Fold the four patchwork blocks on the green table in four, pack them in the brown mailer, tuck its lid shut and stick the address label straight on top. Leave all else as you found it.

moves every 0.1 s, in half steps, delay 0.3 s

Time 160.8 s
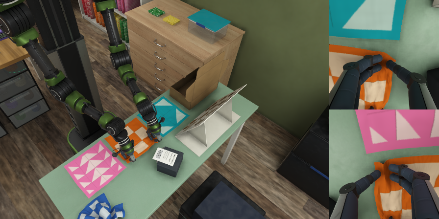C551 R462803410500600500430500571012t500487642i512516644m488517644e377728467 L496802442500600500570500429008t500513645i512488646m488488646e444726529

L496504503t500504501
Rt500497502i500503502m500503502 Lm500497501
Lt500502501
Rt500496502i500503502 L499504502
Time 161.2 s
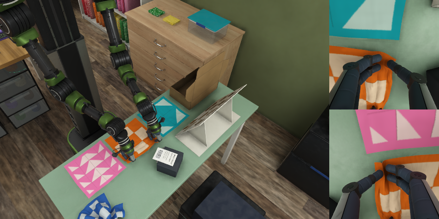C551 R462803410500600500430500571006t500490643i512512644m488513644e377728467 L496802442500600500570500429012t500515646i512486647m488486647e444726529

Rt500494502i500505502m500504502 Lm500498501
Rt500492502i500506502m500505502 Li500498501
Rt500492502i500506502m500506502
R495506504t500492502i500507502m500506502
R495506504t500493501m500506501 Lt500501500
Rt500493501i500507501m500506501 Lm500499501
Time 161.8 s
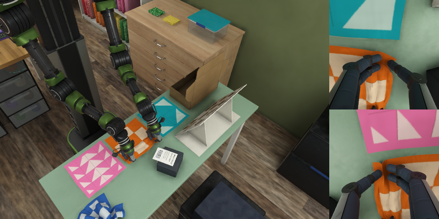C551 R462802410501600500430501571011t500486644i512514645m488514645e378727467 L496802442500600500570500429013t500516646i512486647m488485647e444726529

Rt500496501i500505501m500504501 L498502503t500499500i500500501m500501500
R496506503t500501500i500500501m500500501 Li500501500
Rt500508498i500494499m500494499 L499504502m500501500
Rt500515495i500489497m500489497 L499504502t500499500
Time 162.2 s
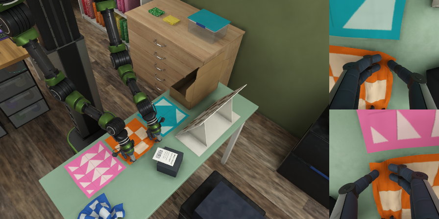C551 R462802410501600500430501571021t500480645i512517646m488518646e377728467 L496802442500600500570500429013t500516646i512486647m488486647e444726529

Rt500519492i500485495m500485495 Lt500498500i500501500m500501500
Rt500513494m500489496 Lm500501500
Rt500504499i500495499m500496499 Lm500501500
R499502502t500500501i500499501m500499501 Li500501500m500501500
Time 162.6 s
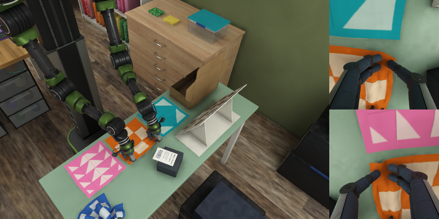C551 R462802410500600500430500571010t500486643i512514645m488514645e377728467 L496802442500600500570500429011t500515646i512487647m488487647e444726529

Rt500498502i500501501m500501501
R499504502t500497502i500502501m500501501 Lt500499499
Rt500497502i500502501m500502501 Lt500498499
R499506502t500496502i500503502m500503502
L499506502
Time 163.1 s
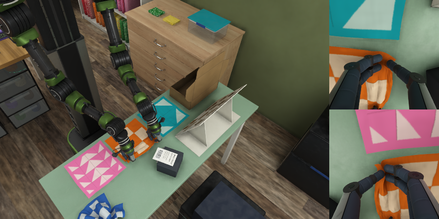C551 R462803410500600500430500571000t500492642i512508644m488509644e377728467 L496802442500600500570500429009t500514646i512488647m488488647e444726529

Rt500496502i500504502m500503502
R496506503t500496502m500503502 L499504502t500501500
Rt500496502i500504502m500504502 Lt500497499i500502499m500502499
R496506503t500495502i500504502 Lt500494497i500505498m500505498
Rt500495502i500505502m500505502 Lt500490496i500508497m500508497
Ri500504502m500504502 L499504502t500491496i500507497m500507497
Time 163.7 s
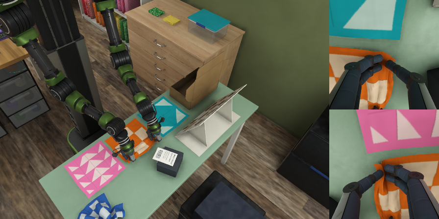C551 R462802410501600500430501571003t500490643i512509645m488510645e378727467 L496802442500600500570500429006t500512645i512489646m488489646e444726529

R495506504t500501500i500500501m500500501 Lt500492496i500507497m500507497
Rt500505498i500497499m500496499 Lt500494497i500504498m500506498
Rt500508497i500494498m500494498 L500504500t500495498i500503500m500505499
R496504503i500496499
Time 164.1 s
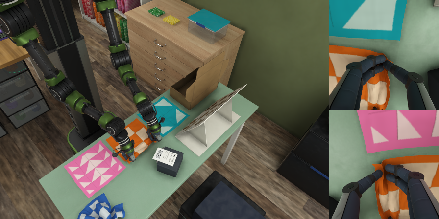C551 R462802410501600500430501571006t500488644i512511646m488511646e377728467 L496803442499600500570500429000t500506642i512495644m488493644e444726529

Rt500503500i500498500m500498500 Li500501500m500504499
R500504500 L499504502i500502499m500505499
Rt500506498i500496499m500496499
R499506502t500507497i500494498m500494498 Lt500493497i500504498m500506498
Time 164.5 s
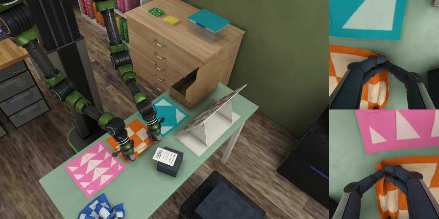C551 R462803410500600500430500571000t500492643i512507645m488508645e377728467 L496803442500600500570500429000t500506642i512496644m488494644e444726529

Rt500509496i500493497m500492497 Lt500485492i500510495m500513494
R497506501t500511495i500491497m500491497 Lt500478487i500516492m500519491
Rt500519489i500484493m500484493 Lt500478487i500515492
Rt500524485i500481490m500480490 Lt500479486
Ri500481490m500479490 Lm500520490
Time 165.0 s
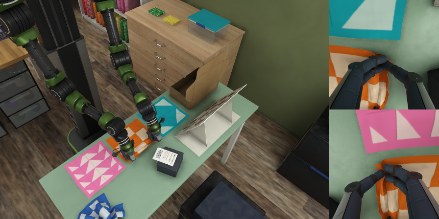C551 R462802410500600500430500571000t500493643i512507645m488508645e377728467 L496803442499600500570500429000t500505642i512498643m488494644e444726529

R497504501
hold
Lt500480487
hold
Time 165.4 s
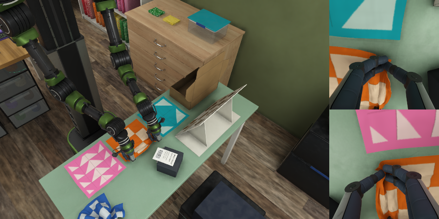C551 R462803410501600500430500571000t500494643i512506644m488507645e377728467 L496803442499600500570500429000t500503641i512500643m488494644e444726529

hold
R496494503 L498494503499500497500
R495484504497500498500 L497484505497500496500
R493470505493500496500 L493470508495500493500
R491458509492500493500 L490458510493500492500
R486452513490500492500 L486452513491500491500
R482452515490500490500 L484452516491500491500
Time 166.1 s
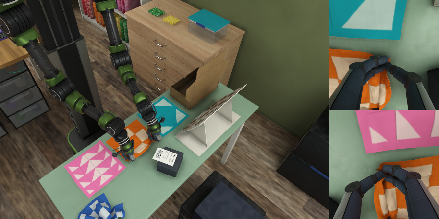C551 R462802410500600500430500571000t500494642i512505644m488506645e377728467 L496802442500600499570499429000t500503641i512500643m488494644e444726529

R480454519488500489500 L482454520490500490500
R478456522488500489500 L478456522488500489500
R475460525488500489500 L475460528487500486500
R471464527486500488500 L472462530487500486500
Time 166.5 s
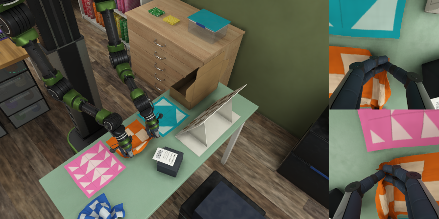C551 R460795412505600495430507571000t500494642i512505644m488506645e371730471 L494796444505600495570493429000t500503641i512500643m488494644e440729535

R469468531487500486500 L471466532487500486500
R468474533485500485500 L468472533484500487500
R467478534485500485500 L467478534484500487500
R465482533484500487500 L466482536485500485500
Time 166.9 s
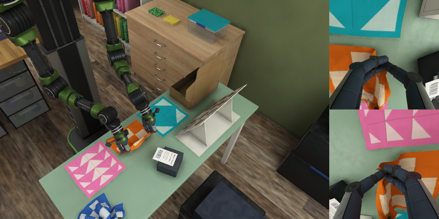C551 R457789415511599488431516570000t500494642i512505644m488506645e363733476 L491789447512599489569484430000t500503641i512500643m488494644e435732544

R464484535486500488500 L467484534487500486500
R465488533486500488500 L467488534487500486500
R470492529490500490500 L470492529488500489500
R476496523491500491500 L476494523490500492500
